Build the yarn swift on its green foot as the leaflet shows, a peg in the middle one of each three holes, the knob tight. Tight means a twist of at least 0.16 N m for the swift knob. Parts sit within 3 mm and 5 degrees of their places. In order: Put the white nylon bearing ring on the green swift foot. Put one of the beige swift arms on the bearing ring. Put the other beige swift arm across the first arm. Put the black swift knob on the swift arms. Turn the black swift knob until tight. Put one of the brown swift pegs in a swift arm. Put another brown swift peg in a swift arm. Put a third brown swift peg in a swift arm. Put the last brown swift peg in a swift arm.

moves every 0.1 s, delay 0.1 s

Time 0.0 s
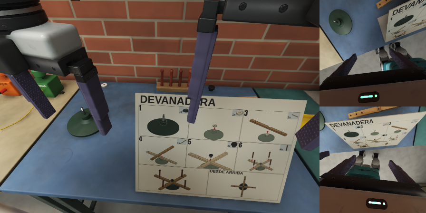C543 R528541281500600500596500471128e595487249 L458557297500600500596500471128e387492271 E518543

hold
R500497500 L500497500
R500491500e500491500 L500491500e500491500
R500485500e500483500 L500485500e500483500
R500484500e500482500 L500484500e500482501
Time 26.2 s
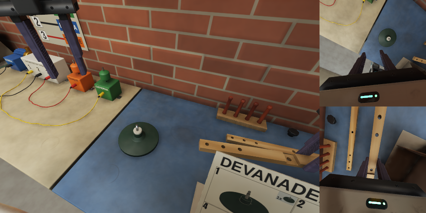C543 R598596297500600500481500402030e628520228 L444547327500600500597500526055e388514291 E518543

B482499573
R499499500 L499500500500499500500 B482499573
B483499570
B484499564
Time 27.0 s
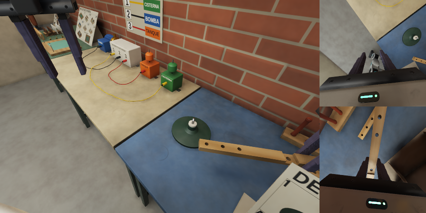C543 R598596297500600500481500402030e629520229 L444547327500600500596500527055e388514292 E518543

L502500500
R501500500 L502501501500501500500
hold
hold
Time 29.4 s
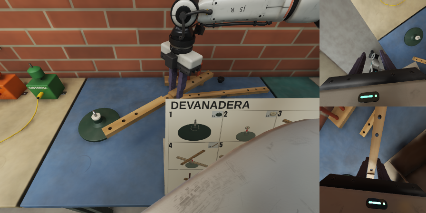C549 R514594348500600500562500421030e585518326 L390545253500600500544500590055e379512186 E469548

R481500499500505500500
R469500499500508500500
R460500498500511501500
R453499498500512501500
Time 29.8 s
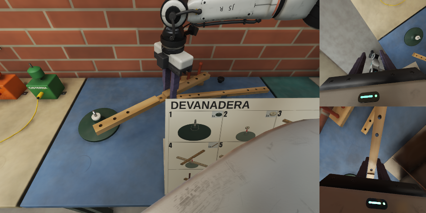C549 R504594347500600500553500415030e574516329 L390545253500600500544500590055e379512186 E469548

R451499498500513500500
R449499498500513501500e451494504
R449499498500513501500
R450499498500513501500
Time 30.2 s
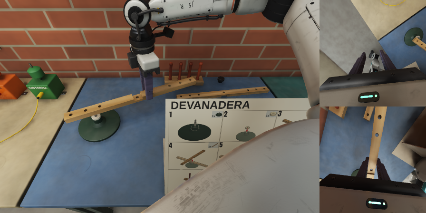C549 R485594346501600500538500407030e557514331 L390545253500600500544500590055e379512186 E469548

R450499498501513501500
R450500498501513501500
R450502498500513501500
R454507499500512501500
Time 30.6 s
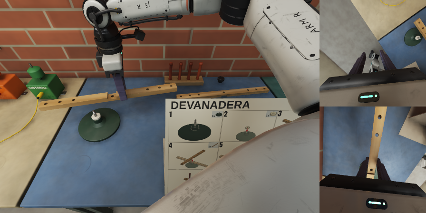C549 R461594345501600500515499401030e530517328 L390545253500600500544500590055e379512186 E469548

R462512499501510501500
R476515500501507501500
R489515501
R497509501
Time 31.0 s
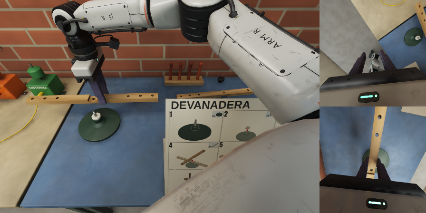C549 R447600344501600500502500400030e518522324 L390545253500600500544500590055e379512186 E469548

R500503501
hold
hold
hold
hold
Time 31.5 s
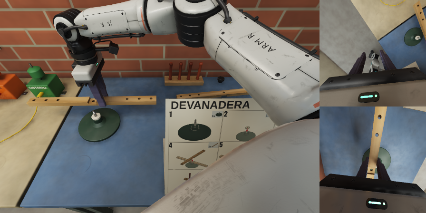C549 R446602344500600500502500400030e517523324 L390545253500600500544500590055e379512186 E469548

hold
R500501491500501500500
R500503483
R499506483500501500500
R500509487
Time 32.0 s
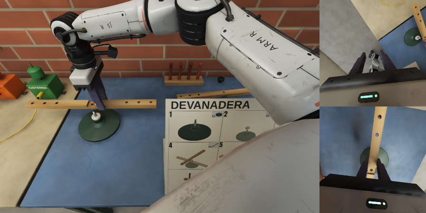C549 R446603339500600500501500400030e518522324 L390545253500600500544500590055e379512186 E469548

R500511492
R500512498e499502500
R500514500
R500515500
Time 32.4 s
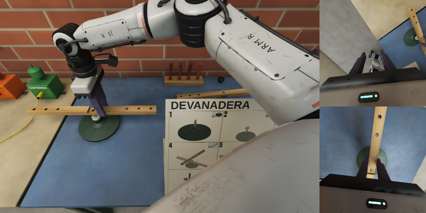C549 R446609337500600500501500400030e518524324 L390546253500600500544500590055e379512186 E469548

R500513500
R500510500
R500505500
hold
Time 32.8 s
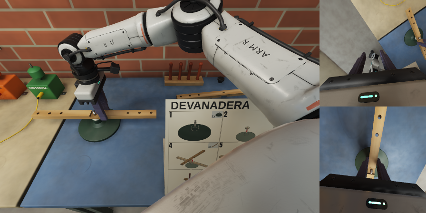C549 R446614337500600500501500400030e517526324 L390546253500600500544500590055e379512186 E469548

hold
R500500500
hold
hold
R500501500500500500523
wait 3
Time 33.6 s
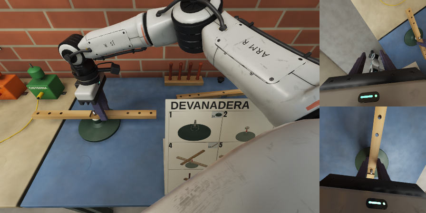C549 R446614337500600500501500400030e517526324 L390546253500600500544500590055e379512186 E469548

hold
R500500500
hold
hold
R500489500
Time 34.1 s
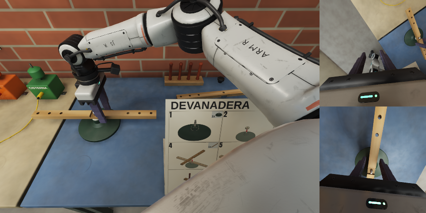C549 R446614337500600500501500400053e517526324 L390546253500600500544500590055e379512186 E469548

R501478501
R509470503
R519469505500500499500
R534481511500499497500
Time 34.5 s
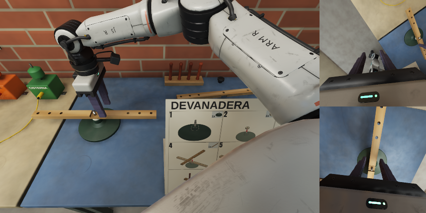C549 R450602339500600500501500400053e522520326 L390546253500600500544500590055e379512186 E469548

R548497515500499496500
R554505517500499496500
R554505517500499495500e538495508
R553504517500499495500e536495505
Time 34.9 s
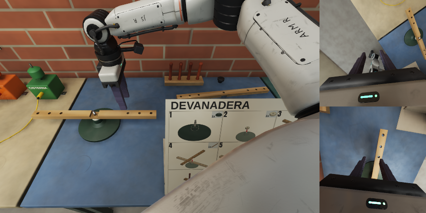C549 R472602346506600501503501400053e539517330 L390545253500600500544500590055e379512186 E469548

R552504516500499495500e536497504
R553505517500498495500e536500503
R554505517500498495500e536500501
R554504517500499495500e536501499
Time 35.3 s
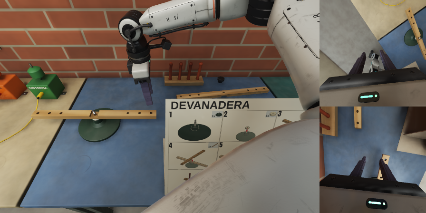C549 R492604352512599501505501400053e552516332 L390545253500600500544500590055e379512186 E469548

R553504517500499495500e535501497
R553505516500499496500e534503496
R553504517500499496500e536511496
R553504517500499495500e535515495
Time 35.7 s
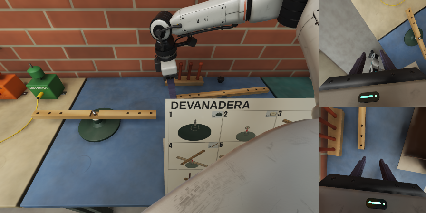C549 R519606361518598502507501400053e572518330 L390545253500600500544500590055e379512186 E469548

R553505517500499495500
R553505517501498495500e530513492
R553504517501498495500
R553505517500499496500
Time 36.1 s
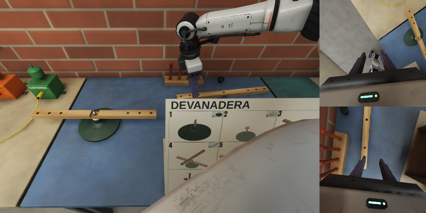C549 R539608368524597503509501400053e583523328 L390545253500600500544500590055e379512186 E469548

R553504517500499496500
R553504517501499495500e523513489
R553504517501499495500
R554505517500499495500
